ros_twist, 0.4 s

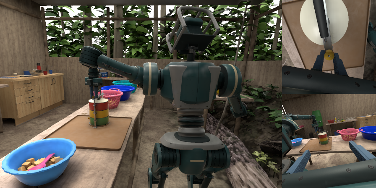R 410 -180 347, 2 100 -7, 100 -1 8, 110. L 213 563 230, -1 0 -100, -47 -88 0, 25. Base. Camera -819 274 459, 98 -2 -20, -2 -100 2

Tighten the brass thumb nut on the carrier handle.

right_twist: {linear: {x: 0.000, y: 0.000, z: 0.000}, angular: {x: 0.00, y: 0.00, z: 0.00}}
right_gripper: {position: 0.110}
left_twist: {linear: {x: 0.002, y: 0.000, z: 0.001}, angular: {x: 0.01, y: -0.02, z: -2.18}}
left_gripper: {position: 0.000}
cmd_vel: {linear: {x: 0.000, y: 0.000}, angular: {z: 0.000}}
